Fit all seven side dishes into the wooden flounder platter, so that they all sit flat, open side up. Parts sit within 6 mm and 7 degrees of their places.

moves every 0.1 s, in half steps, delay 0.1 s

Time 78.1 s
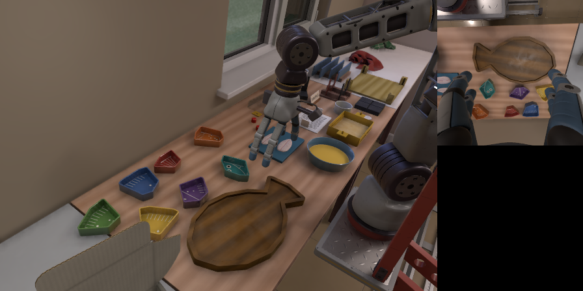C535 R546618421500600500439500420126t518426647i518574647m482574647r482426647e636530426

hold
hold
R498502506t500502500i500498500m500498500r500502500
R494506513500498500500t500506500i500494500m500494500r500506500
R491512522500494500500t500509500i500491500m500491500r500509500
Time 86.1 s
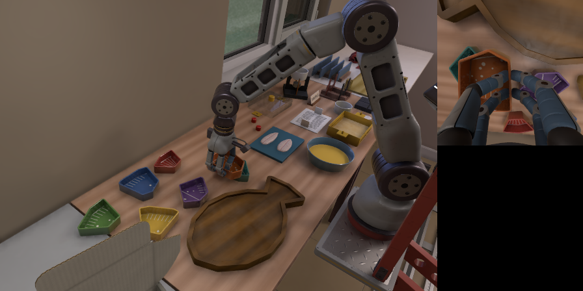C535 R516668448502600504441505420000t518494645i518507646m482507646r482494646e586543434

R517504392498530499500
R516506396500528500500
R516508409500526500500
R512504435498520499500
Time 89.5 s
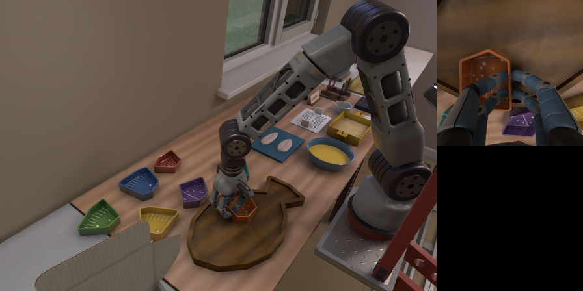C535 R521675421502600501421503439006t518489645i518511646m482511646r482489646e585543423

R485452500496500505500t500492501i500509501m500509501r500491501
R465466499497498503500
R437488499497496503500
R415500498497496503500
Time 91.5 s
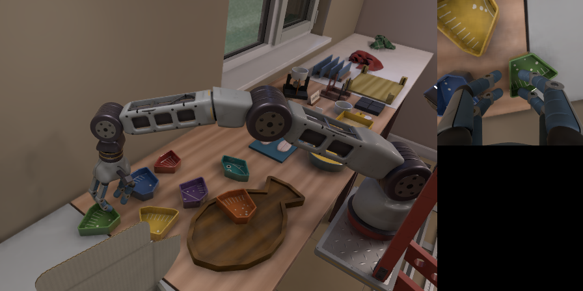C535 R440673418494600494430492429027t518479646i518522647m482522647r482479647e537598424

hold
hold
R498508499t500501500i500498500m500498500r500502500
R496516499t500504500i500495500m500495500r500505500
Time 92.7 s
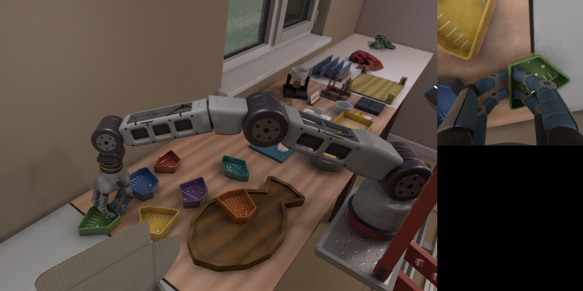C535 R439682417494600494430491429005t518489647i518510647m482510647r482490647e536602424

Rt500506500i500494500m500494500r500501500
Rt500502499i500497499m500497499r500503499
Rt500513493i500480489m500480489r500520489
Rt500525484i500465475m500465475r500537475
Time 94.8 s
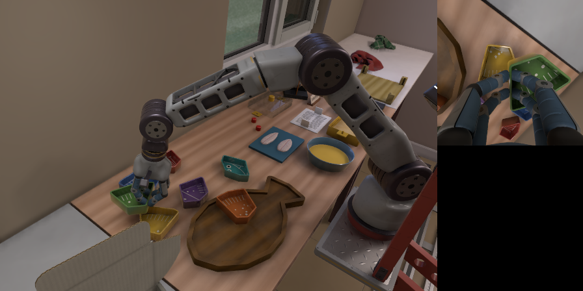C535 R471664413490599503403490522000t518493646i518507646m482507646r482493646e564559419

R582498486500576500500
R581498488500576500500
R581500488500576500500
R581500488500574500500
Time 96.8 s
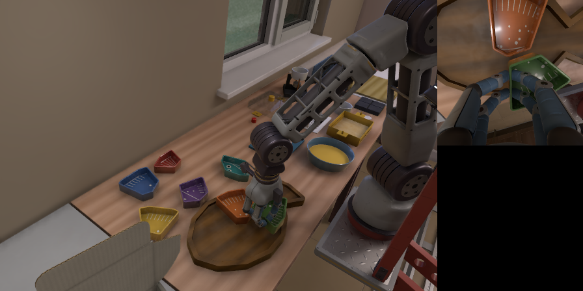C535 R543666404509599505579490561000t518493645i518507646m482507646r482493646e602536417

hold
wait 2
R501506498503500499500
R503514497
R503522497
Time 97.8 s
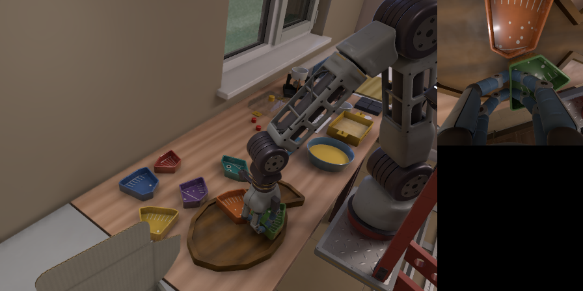C535 R542674405510599506578488561000t518493645i518507646m482507646r482493646e595539416

R499522502t500529481m500457465r500542467
R500516500
R500512500
R502508501
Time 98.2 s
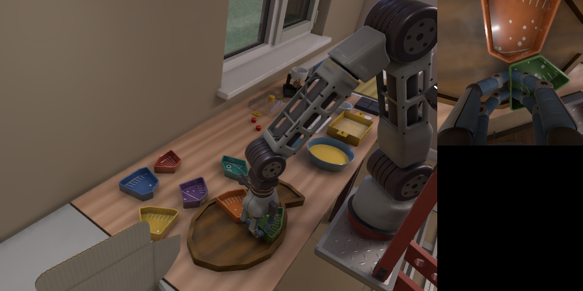C535 R542678405510599506578488561000t518493645i518507646m482507646r482493646e592540415

R502504501
R500502500
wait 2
R500502500t500516492i500475486m500475486r500524487
Rt500501500i500499500m500499500r500501500
Rt500499500i500501500m500501500r500499500
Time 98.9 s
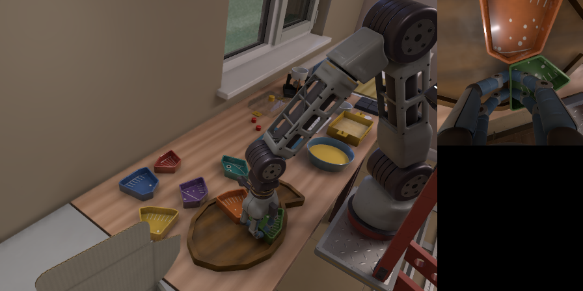C535 R543678405510599506578488561000t518492646i518508647m482509647r482492646e592540415

R500502500
R500500500t500500499
R500496500t500499499i500500499m500500499r500500499
R502482501501500504500t500495499i500504499m500504499r500495499
R500466500500498506500t500490500i500510499m500510499r500490500
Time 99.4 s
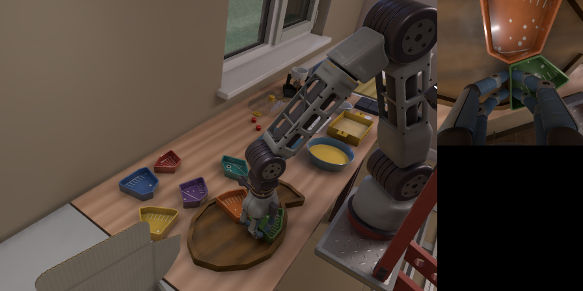C535 R543677405509599507579489561005t518490645i518510646m482510646r482490646e593540415

R497452503500498506500t500488501i500513500m500512500r500487500
R487452508500500506500t500493501i500509501m500509501r500491501
R468466521502500507500t500497501
R447488534502500507500
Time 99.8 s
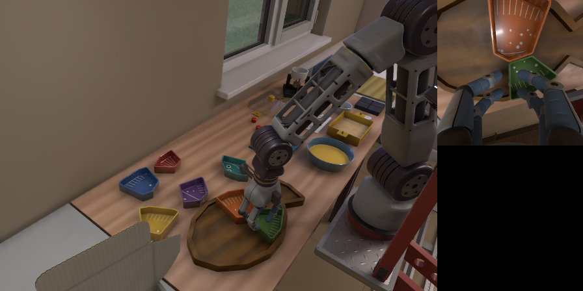C535 R539668407504600507579493561026t518479646i518521647m482521646r482478646e600537418

R429500547502500507500
R413500556502500507500
R405500560501500509500
R407500561501500509500
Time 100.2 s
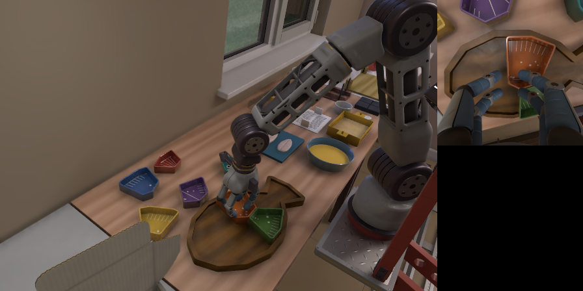C535 R521667418499600508579496561027t518479647i518522647m482522647r482478647e591540421

R407500561501500509500
R408502559502500507500
R408504559501500504500
R407506561
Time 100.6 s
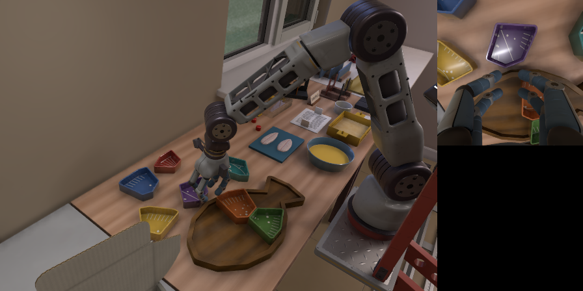C535 R501668431494600508579499561027t518479647i518522647m482522647r482478647e579547426

R405510560
R406512558
R407514561
R408512559
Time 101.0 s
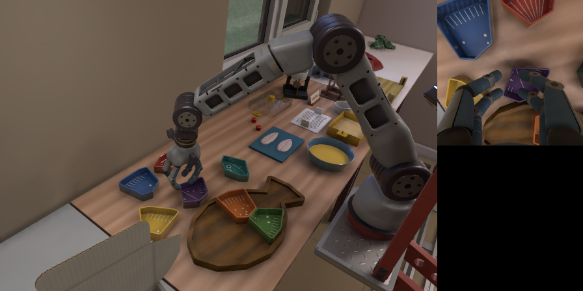C535 R481670444494600508579500561027t518479647i518522647m482522647r482478647e565558432

R413512556
R424508549
R444506537
R466504521
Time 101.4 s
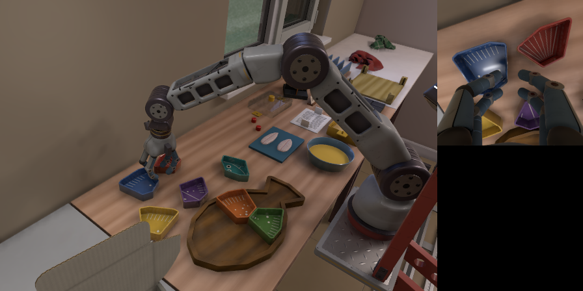C535 R466672453494600508579500561027t518479647i518522647m482522647r482478647e555568437

R484502510
hold
hold
hold
hold
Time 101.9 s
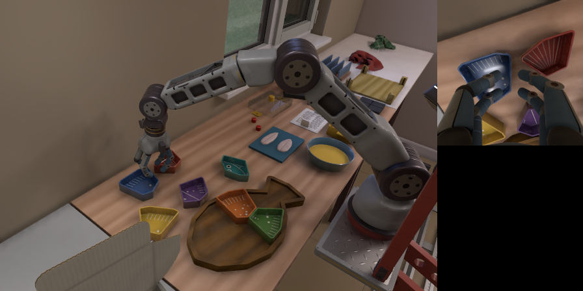C535 R463672455494599508579500561027t518479647i518522647m482522647r482478647e552572438

hold
R500508500t500502500i500498500m500498500r500502500
R500516500500502500500t500505500i500495500m500495500r500505500
R502526501t500505500i500495500m500495500
R503532499t500505500i500495500m500495500r500505500
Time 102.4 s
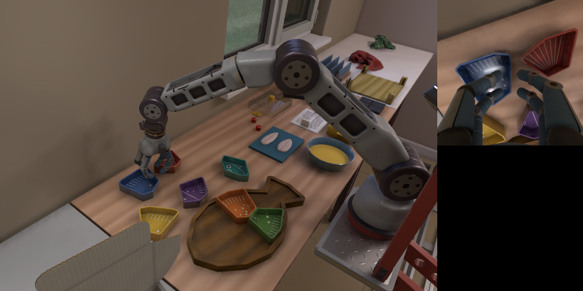C535 R463675455494599508579500561019t518483647i518518647m482518647r482482647e552573438

R500532500t500505500i500495500m500495500r500505500
R500526500t500505500i500495500m500495500r500505500
R500518500t500505500i500495500m500495500r500505500
R500512500t500505500i500495500m500495500r500505500
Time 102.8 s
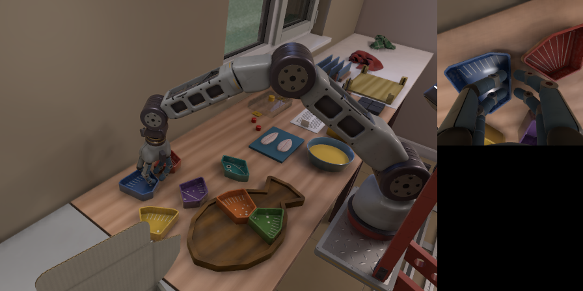C535 R463681455494599508579500561008t518489647i518513647m482513647r482487647e550575438

R500506500t500505500i500495500m500495500r500505500
Rt500505500i500494500m500495500r500505500
Rt500500499i500499500m500494500r500505500
Rt500507497i500490496m500491496r500508497
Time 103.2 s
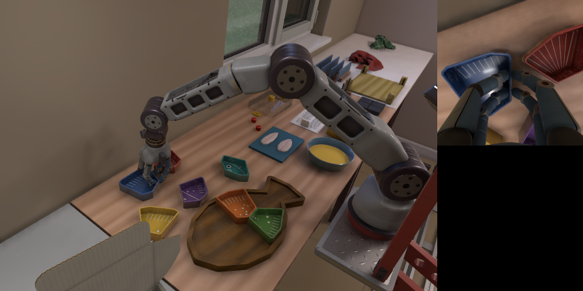C535 R463682455494599508579500561001t518492647i518509648m482509648r482491647e550575438

Rt500520489i500473484m500474484r500526485
Rt500530481i500460470m500461470r500539470
Rt500532477i500457465m500458465r500543465
Rt500531478m500458466r500542466
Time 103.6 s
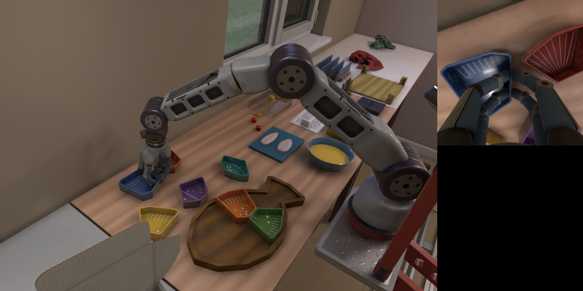C535 R463682455494599508579500561000t518494646i518507646m482507646r482493646e550575438

R500496500m500459467r500541467
R500482500499500502500t500530479
R500464500
R501438498499498502500
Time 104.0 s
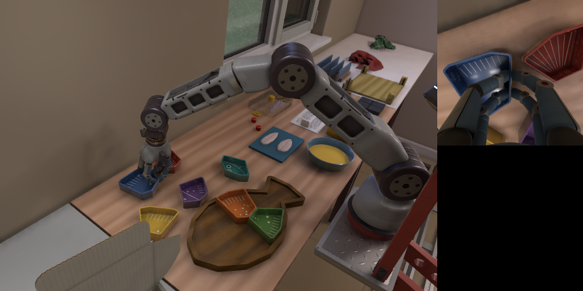C535 R463679455493599508579500561000t518494646i518507646m482506646r482493646e551574438

R503420497499494504500
R513426485497482503500
R525448474497468501500
R539472458499450502500
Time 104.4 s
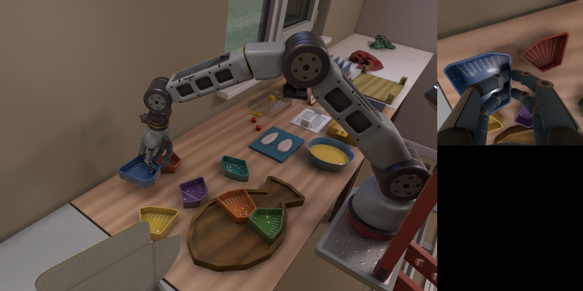C535 R466664452491599506571503571000t518494646i518507646m482506646r482493646e558565437

R548490448497434501500
R554498442498426499500
R555500440497426501500
R555498440497426501500
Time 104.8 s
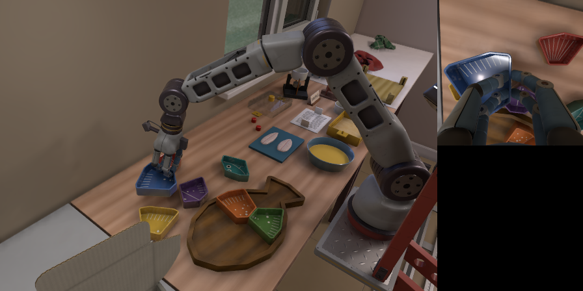C535 R477663440488599499526504596000t518494646i518507646m482506646r482493646e567556433

R556500442498424499500
R555498438498424499500
R555498440498424499500
R555500440498424499500
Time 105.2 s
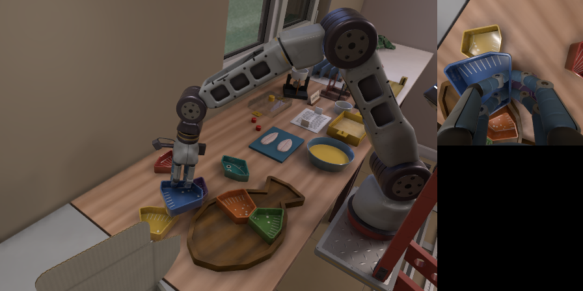C535 R489663427490599492471504596000t518494646i518507646m482506646r482493646e574550429

R555500440499424497500
R555498440499424497500
R555498440498424499500
R555500440498424499500
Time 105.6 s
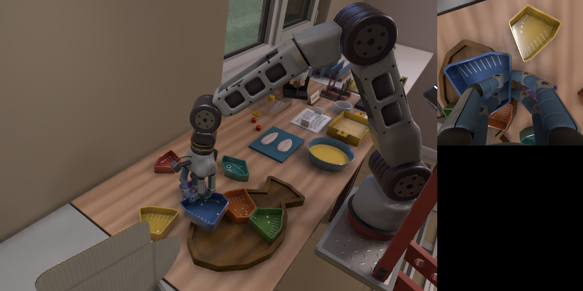C535 R501663414496599488424505565000t518494646i518507646m482506646r482493646e580546424

R555502440501424498500
R555504440501424498500
R553506439498426499500
R550508442498430499500
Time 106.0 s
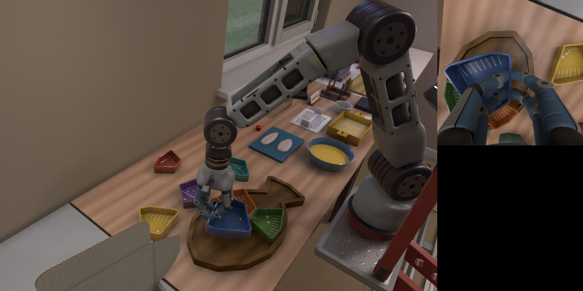C535 R513664401503599488401505515000t518494646i518507646m482506646r482493646e585543419

R545508449501438498500
R532504464501454498500
R520502477499472497500
R507500490498488499500
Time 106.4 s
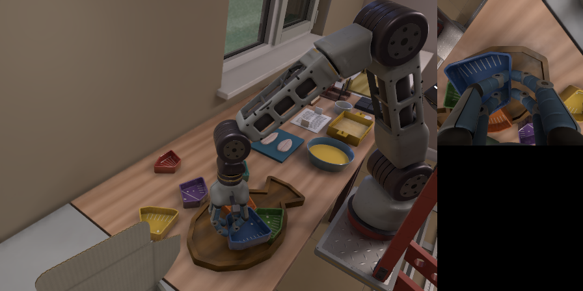C535 R520666393507599490402505480000t518494646i518507646m482506646r482493646e587543415

hold
R500500500
R500500500501500498500
hold
hold
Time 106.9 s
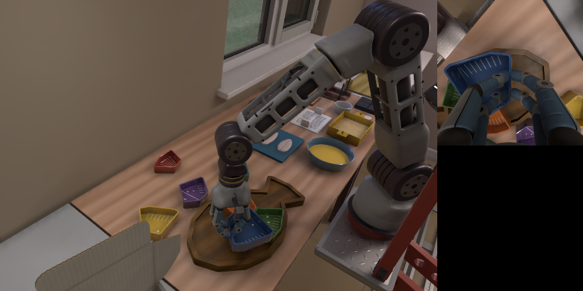C535 R521666392508599490403505478000t518494646i518507646m482506646r482493646e587543415

hold
R502506501501496498500
R504516501499490496500
R502522501m500459468r500542466
R501524503
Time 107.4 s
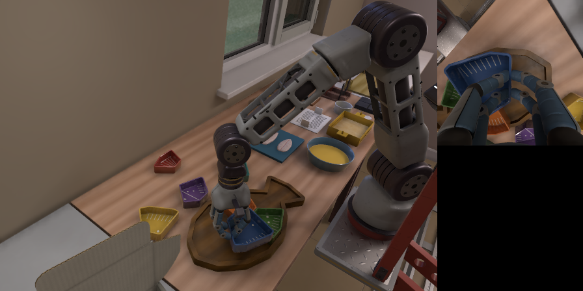C535 R521668392509599490403507475000t518494646i518507646m482506646r482493646e585544414

R503528505
R502530507
R500526506
R501520504
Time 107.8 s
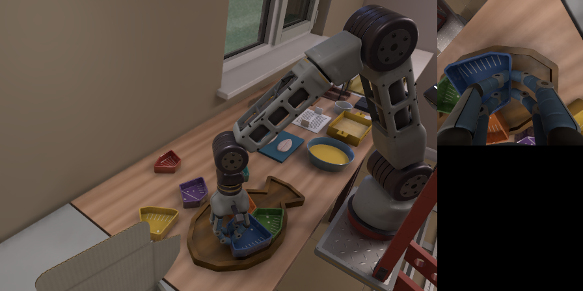C535 R521674393510599490404507474000t518494646i518507646m482506646r482493646e581546414

R502516501
R503512499
R501508498
R500504500
